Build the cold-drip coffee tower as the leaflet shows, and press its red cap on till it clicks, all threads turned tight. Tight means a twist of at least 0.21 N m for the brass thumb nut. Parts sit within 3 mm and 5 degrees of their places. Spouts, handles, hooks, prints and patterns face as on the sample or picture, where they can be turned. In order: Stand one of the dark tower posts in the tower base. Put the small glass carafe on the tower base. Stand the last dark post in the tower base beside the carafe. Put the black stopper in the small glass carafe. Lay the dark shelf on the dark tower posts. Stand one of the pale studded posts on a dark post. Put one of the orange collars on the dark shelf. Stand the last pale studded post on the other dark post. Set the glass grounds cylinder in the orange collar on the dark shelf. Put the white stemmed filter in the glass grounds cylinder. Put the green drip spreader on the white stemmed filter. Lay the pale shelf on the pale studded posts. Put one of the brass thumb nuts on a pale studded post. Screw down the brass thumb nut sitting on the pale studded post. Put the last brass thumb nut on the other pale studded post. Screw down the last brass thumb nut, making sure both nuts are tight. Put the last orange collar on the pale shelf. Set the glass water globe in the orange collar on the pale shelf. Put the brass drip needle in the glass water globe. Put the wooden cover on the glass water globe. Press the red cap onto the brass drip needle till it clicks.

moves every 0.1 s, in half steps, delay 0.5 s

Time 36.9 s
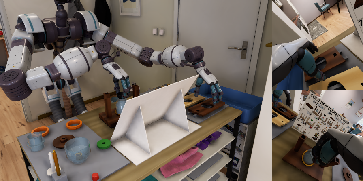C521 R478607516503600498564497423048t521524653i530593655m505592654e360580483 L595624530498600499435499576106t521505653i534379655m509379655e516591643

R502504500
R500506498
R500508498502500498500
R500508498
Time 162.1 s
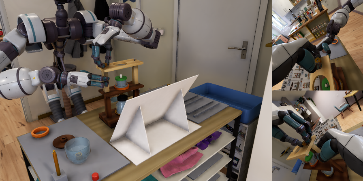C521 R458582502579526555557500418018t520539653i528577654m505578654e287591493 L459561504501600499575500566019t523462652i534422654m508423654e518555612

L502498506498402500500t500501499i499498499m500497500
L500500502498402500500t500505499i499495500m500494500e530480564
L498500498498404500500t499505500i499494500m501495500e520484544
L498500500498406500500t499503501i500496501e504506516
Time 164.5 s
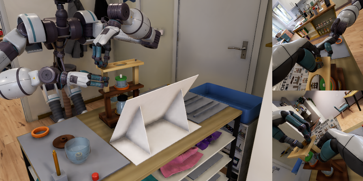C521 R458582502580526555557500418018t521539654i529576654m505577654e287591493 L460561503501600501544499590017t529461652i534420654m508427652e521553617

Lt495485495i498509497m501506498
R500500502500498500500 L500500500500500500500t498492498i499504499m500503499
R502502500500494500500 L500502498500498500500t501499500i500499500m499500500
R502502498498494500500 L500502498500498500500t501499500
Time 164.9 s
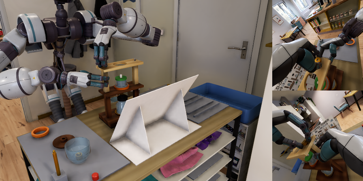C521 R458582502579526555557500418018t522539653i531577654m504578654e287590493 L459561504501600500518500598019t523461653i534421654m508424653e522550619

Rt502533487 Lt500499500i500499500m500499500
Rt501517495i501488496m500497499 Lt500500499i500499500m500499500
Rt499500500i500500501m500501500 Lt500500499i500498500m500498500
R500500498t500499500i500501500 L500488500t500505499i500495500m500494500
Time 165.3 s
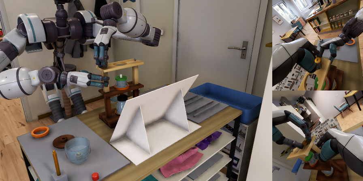C521 R458582502579526556558500418018t521539653i529577654m504578654e287589492 L459561504501600500518500598020t522463653i534421654m508423653e522551619

Rm500501500 L500468500500504500500t499504500m501493500
R498500500t500500499i500500499m500501500 L492454518t499505500i500496500
R498500500t500500499i500501500m500502500 L480452548t499504501i499496500m501495501
R492498496500502500500t500495500i499505500m500505500 L470462578i499498500
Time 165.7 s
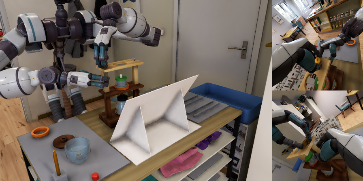C521 R458582502578526557559500419018t521539653i529577654m504578654e287588491 L459561504501600500517500599023t523464653i534419654m508422653e522551619

R480494488500504500500t500491500i500510500m501508500 L464478594
R460486478498504500500t500490500i501511500m501509500 L472498604
R442476468494502500500t500494500i501506500m501506500 L486514606
R440460472484498502500t501498500i501501500m501502500 L510526602
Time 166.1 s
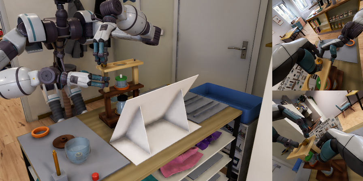C521 R458582502578526557559500419023t521536653i529579654m504580654e287587491 L458555506501600500519500598035t522470652i534414654m509415654e522547620

R448450484472494504500 L532536596e520520616
R462446496464492506500 L552542590e514520628
R472450502462492508500t500501500 L562548584e506520632
R476454506462492508500 L566548576e500518636
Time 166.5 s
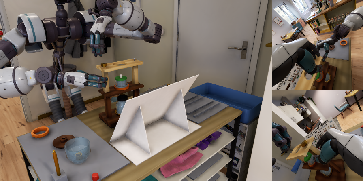C521 R454581499579526555558499418039t521528653i529588654m505587654e282585492 L452551523502600499519501598039t522472653i533412654m509412654e525546628

R478454508462492508500 L570548570e492512636
R482452514462492506500 L572548568
R486454522462492506500 L574550566
R496460530462492506500 L576550564
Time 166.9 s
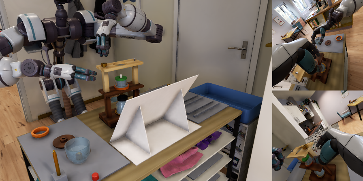C521 R442570495576540551560484422043t521526653i530589654m506590654e270564491 L459559545502600499519501598039t522472653i533412654m509412654e529551658

R506466538462492506500 L578550560
R514474544462492508500 L580550558500500502500
R520482544462492508500 L580552558
R524486546462492506500e548504474 L580550558
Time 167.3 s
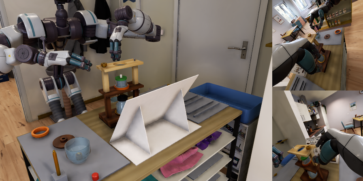C521 R437561497571557541566466432042t521527653i530589654m506589654e267556490 L474569560501600499519500598039t522472653i533412654m509412654e526553687

R524492546462494506500 L580550556
R530492542462494506500 L578550556
R538494532462492508500 L578550558
R546498526462492508500 L580550558
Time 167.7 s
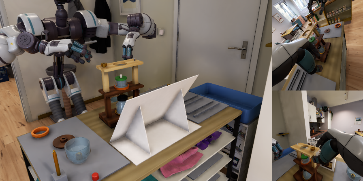C521 R438556503567569529570454445042t521527653i530589654m506589654e271555488 L488578572501600499519501598039t522472653i533412654m509412654e520551705

R548498526462492506500 L580550556
R548500530462492506500 L580550556
R548502532462494506500e590496478 L578552558
R548502534462494506500 L578552558
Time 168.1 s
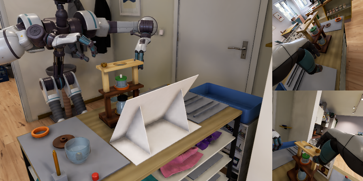C521 R443553512563577511575445463042t521527653i530589654m506589654e282557483 L505589584500600499519501598039t522472653i533412654m509412654e512544722

R546502538462492508500 L578552556
R546506542462492508500 L578556556
R546506544462494506500 L578554556
R542510546462494506500 L574556554
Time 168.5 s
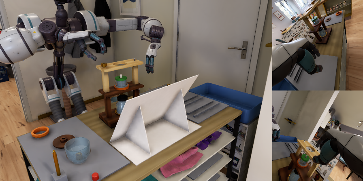C521 R453553517558581492579441484042t521527653i530589654m506589654e300559477 L522600596500600499519501598039t522472653i533412654m509412654e506537732

R540512546462492506500e590484498 L570556552
R536512548462492506500 L556554540
R534516550462492508500 L536546526
R530518550462492508500 L516530512
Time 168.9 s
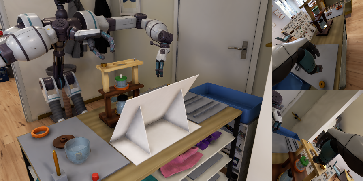C521 R464554525555578470583444507042t521527653i530589654m506589654e325558473 L540613609500600499519501598039t522472653i533412654m509412654e504534735

R526520548462494506500 L504514504
R522524548462494506500e578484512
R518526548462492508500e574480514
R516530542462492508500e564484514
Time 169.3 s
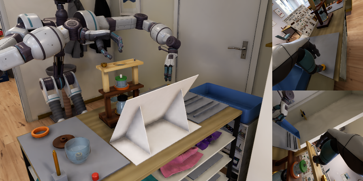C521 R472556534554569452584453525042t521527653i530589654m506589654e344555473 L554624619500600499519501598039t522472653i533412654m509412654e504536734

R512536534462492508500e554490514
R506540524462494506500e542492512
R500544514464494506500e528494508
R506548498464492506500e512496504
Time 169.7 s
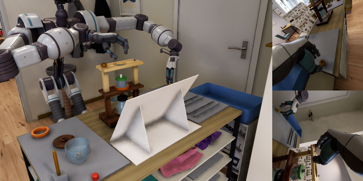C521 R477560544553556437585466541042t521527653i530589654m506589654e360552476 L555627620500600500519500598039t522472653i533412654m509412654e504536734

R518552482466492508500e506498504
R528542470476496506500e500496500
R532526464488498504500
R524512472
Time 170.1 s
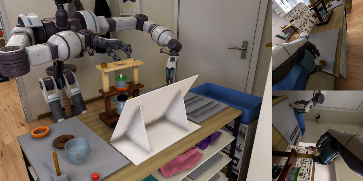C521 R479567550554539426584484552042t521527653i530589654m506589654e370550478 L555627620501600500519500598039t522472653i533412654m509412654e504536734

R510504486
hold
L500500500
Rt500501500i500501500
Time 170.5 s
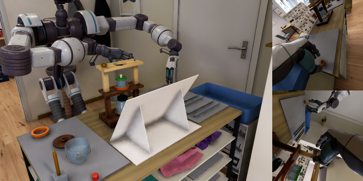C521 R483575546556526421582498557042t521527653i530589654m506589654e370550479 L555627620501600500519500598039t522472653i533412654m509412654e504536734

R506504490t500503500i500497500m500497500 L498512502
R516508476t500504499i500499500m500499500 L494528504
R528512462t500510498i500495499m500498499e486500496 L494538504500500502500
R534516452t500501500i500499500m500499500e482500494 L496538502t500499500i500499500
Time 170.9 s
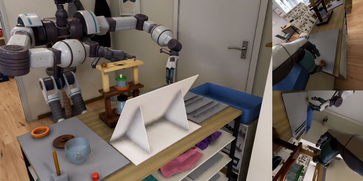C521 R486577543556525421582500558042t521527653i530589654m506589654e369550478 L555627620501600500519500598039t522472653i533412654m509412654e504536734

R532516454t500503500i500498500e484498494 L500528500t500495500i500503500m500504500
R524514464t501508498i500494499m500496499e488500496 L500516500t500494500i500504500m500505500
R516506478t500500501i500499501m500498501e492500498 L500504500m500505500
R506502488t500500501i500498501m500496501e496500500 Lt499496500i500504500m500505500
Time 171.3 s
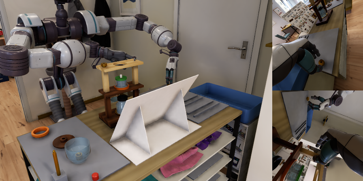C521 R488578539556525421582500558037t522530653i530587654m506588654e367550478 L554631620501600500519500598039t522472653i533412654m509412654e505537734

R502500496t499494501i500498501m500497501 Lt499496500i500504500m500505500
Ri500495500m500495500 Li500504500m500505500
Rt500497500i500494500m500494500 Lt500499500i500504500m500505500
Ri500494500m500495500 Lt500501500i500504500m500500499
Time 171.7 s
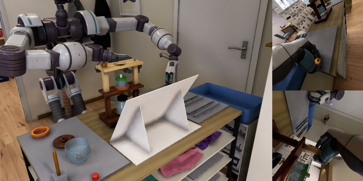C521 R494581531556525421582500558026t522537652i530582654m506585653e365550477 L554636620500600500519500598031t522467653i533415654m509416654e505539733

Ri500499500m500498500 Lt501494499i500501500m500502499
Rt500506499i500496498m500499499 Lt501486497i499503499m500504498
Rt501513497i500492497m500497498 Lt502482495i499505498m500507498
Rt502518495i500488496m500494497 L500500500t501487496i499505498m500506498
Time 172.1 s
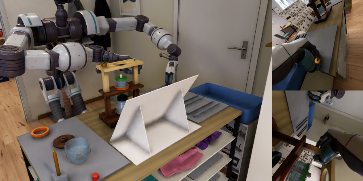C521 R495581530556525421582500558028t521532653i530580655m506581655e364550477 L554636620500600500519500598024t521464653i533419654m509421655e505539733

Lt501487497i499507498m500507498
Rt501514496i499488496m500494498 L500490500t501488497
Rt501514497 L500476500
L494456494
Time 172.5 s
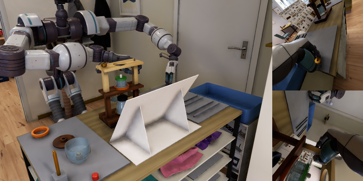C521 R495581530556525421582500558023t521534653i530577654m506578655e364550477 L554636620500600500519500598021t521463653i533420655m509422654e505539733

L484438484500498500500
L470428470500494500500t501485496i499507498m499508497
L456424456500488500500t501483495i499508498m499509497
L446424446500482500500t501482494i499509497m499510496
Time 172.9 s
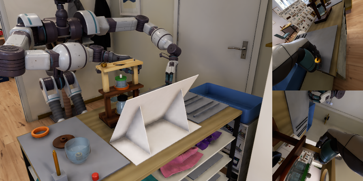C521 R495581530556525421582500558019t522537652i530576654m505577654e364550477 L554635620500600500519500598021t522462653i533420654m509422655e505538733

L444426444500478502500m500509496
L442428444498476502500t501482495
L442428442498474500500i499509498
L442428440498474500500
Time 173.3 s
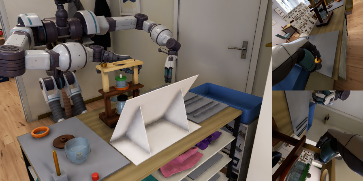C521 R495581530556525421582500558019t521537652i529576654m505577654e364550477 L549622616500600500516500599021t522462653i533420654m509422655e503534735

L440430440500476500500
L440432440500476500500
L442432440498474502500
L442432440498474502500e534532454
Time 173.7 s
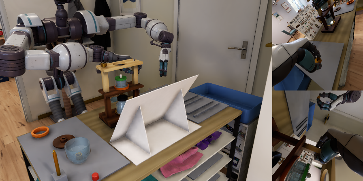C521 R495581530556525421582500558019t521537652i529576654m505577654e364550477 L538606605500600499500501600020t521462653i534420654m509423654e503532736

L440432440500474500500e540534436
L436424434500472500500e548542418
L434422430500472500500e554546398
L442432432500476500500e552542386
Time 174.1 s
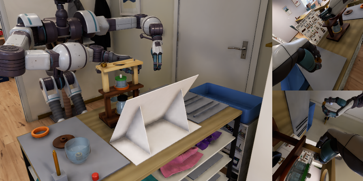C521 R495581530556525421582500558019t521537652i529576654m505577654e364550477 L527593594500600499484501599020t521462653i534421654m509423654e506535732

L444434434500476500500e550534370
L446434432500476500500e546524358
L446436430502476500500e542512348
L448438426502476500500e534500342
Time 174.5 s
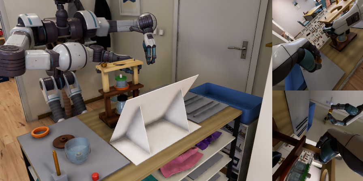C521 R495581530556525421582500558019t521537652i529576654m505577654e364550477 L513577580499600498463501593020t521462653i534421654m509423654e516545715

L452440420502474500500e524488336
L464450414502476500500e514462352
L476462406500476500500e506428378
L496480404500480498500e500432402
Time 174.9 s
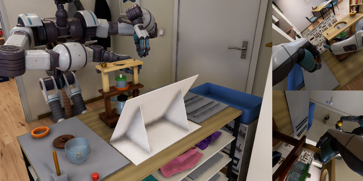C521 R495581530556525421582500558019t521537652i529576654m505577654e364550477 L501563566499600498447501585020t521462653i534421654m509423654e526551687

L512500404500484498500e494470410
L516522424500490500500e494502438
L512536454
L506532482
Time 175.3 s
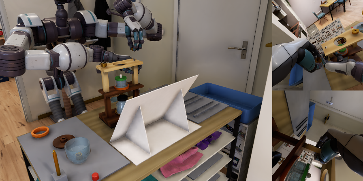C521 R495581530556525421582500558019t521537652i529576654m505577654e365550477 L493551549499600499433500574020t521462653i534421654m509423654e530543657

L502518498
hold
hold
hold
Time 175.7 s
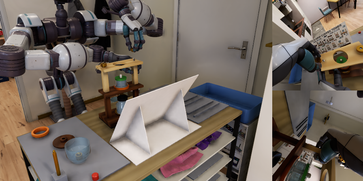C521 R495581530556525421582500558019t521537652i529576654m505577654e364550477 L494551532499600499425500566020t521462653i534421654m509423654e529539644

hold
hold
L500504500
L498506498
